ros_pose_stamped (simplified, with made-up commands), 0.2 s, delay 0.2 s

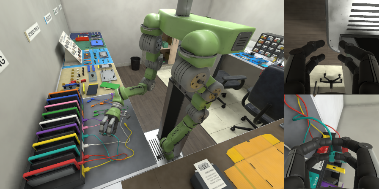R 448 165 935, 52 79 -33, 18 28 94, 0, tips 19 -5 129, 18 5 129, -18 11 130, -18 -11 130. L 17 198 463, -27 0 -96, 0 -100 0, 30, tips 18 23 147, 18 -23 147, -18 -23 147, -18 23 147. Base. Camera 424 553 1495, -29 -72 -63, -94 34 4
right_pose: {position: {x: 0.4475, y: 0.1647, z: 0.9352}, orientation: {x: 0.236, y: 0.782, z: 0.553, w: 0.167}}
right_gripper: {position: 0.0000}
right_thumb: {thumb_x: 0.0191, thumb_y: -0.0046, thumb_z: 0.1286}
right_index: {index_x: 0.0184, index_y: 0.0049, index_z: 0.1295}
right_middle: {middle_x: -0.0184, middle_y: 0.0109, middle_z: 0.1297}
right_ring: {ring_x: -0.0184, ring_y: -0.0113, ring_z: 0.1299}
left_pose: {position: {x: 0.0175, y: 0.1976, z: 0.4625}, orientation: {x: -0.991, y: -0.001, z: 0.134, w: 0.000}}
left_gripper: {position: 0.0301}
left_thumb: {thumb_x: 0.0184, thumb_y: 0.0232, thumb_z: 0.1467}
left_index: {index_x: 0.0184, index_y: -0.0228, index_z: 0.1468}
left_middle: {middle_x: -0.0184, middle_y: -0.0228, middle_z: 0.1468}
left_ring: {ring_x: -0.0184, ring_y: 0.0230, ring_z: 0.1466}
base: {forward: 0.0000, left: 0.0000, turn_left: 0.000}

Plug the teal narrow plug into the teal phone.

right_pose: {position: {x: 0.4993, y: 0.1986, z: 0.9265}, orientation: {x: 0.075, y: 0.722, z: 0.684, w: 0.070}}
right_thumb: {thumb_x: 0.0188, thumb_y: 0.0104, thumb_z: 0.1176}
right_index: {index_x: 0.0184, index_y: -0.0194, index_z: 0.1103}
right_middle: {middle_x: -0.0184, middle_y: -0.0155, middle_z: 0.1101}
right_ring: {ring_x: -0.0184, ring_y: 0.0155, ring_z: 0.1101}
left_pose: {position: {x: 0.0176, y: 0.1978, z: 0.4624}, orientation: {x: -0.991, y: -0.001, z: 0.135, w: 0.000}}
left_gripper: {position: 0.0303}
left_thumb: {thumb_x: 0.0184, thumb_y: 0.0233, thumb_z: 0.1460}
left_index: {index_x: 0.0184, index_y: -0.0231, index_z: 0.1469}
left_middle: {middle_x: -0.0184, middle_y: -0.0231, middle_z: 0.1469}
left_ring: {ring_x: -0.0184, ring_y: 0.0229, ring_z: 0.1471}
